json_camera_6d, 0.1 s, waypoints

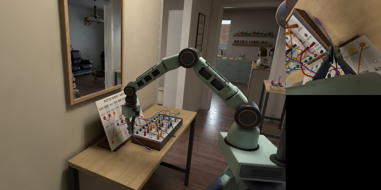R -71 218 1221, -2 89 45, -75 28 -60, 3. Base. Camera 1450, 3 -96 -28
{"arm": {"position": [-0.071, 0.218, 1.221], "rotation": [0.662, 0.351, -0.662, -0.749, 0.281, -0.600], "gripper": 0.003}, "base": [0.000, 0.000, 0.000]}

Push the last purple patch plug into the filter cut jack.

{"arm": {"position": [-0.071, 0.197, 1.195], "rotation": [0.553, 0.240, -0.798, -0.833, 0.148, -0.533], "gripper": 0.000}, "base": [0.000, -0.001, 0.000]}
